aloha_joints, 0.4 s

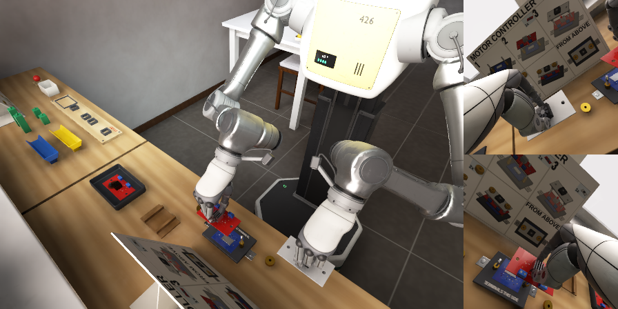R joints 39 15 -45 104 8 -96 57, 640 -26 106, 0 0 -100, 100 0 0, 8, tips 16 33 134, 17 65 136, 7 49 68, -11 47 60. L joints 29 37 -36 123 20 -94 54, 603 204 129, 0 0 -100, -100 0 0, 14, tips 15 -29 134, 16 -69 136, 7 -49 67, -11 -47 61. Torso joints 756. Base. Camera 924 274 690, -55 -49 -68, -66 75 0
[0.502, 0.651, -0.621, 2.143, 0.357, -1.636, 0.934, 0.14, 0.015, -0.029, 0.134, 0.016, -0.069, 0.136, 0.007, -0.049, 0.067, -0.011, -0.047, 0.061, 0.673, 0.257, -0.786, 1.814, 0.142, -1.672, 0.995, 0.08, 0.016, 0.033, 0.134, 0.017, 0.065, 0.136, 0.007, 0.049, 0.068, -0.011, 0.047, 0.060, 0.756, 0.000, 0.000, 0.000]

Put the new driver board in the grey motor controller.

[0.502, 0.651, -0.621, 2.143, 0.357, -1.635, 0.934, 0.00, 0.010, -0.050, 0.127, 0.020, -0.047, 0.128, 0.007, -0.049, 0.068, -0.011, -0.047, 0.061, 0.662, 0.209, -0.831, 1.786, 0.099, -1.664, 1.022, 0.00, 0.017, 0.052, 0.128, 0.020, 0.046, 0.129, 0.007, 0.048, 0.068, -0.011, 0.046, 0.061, 0.756, 0.000, 0.000, 0.000]
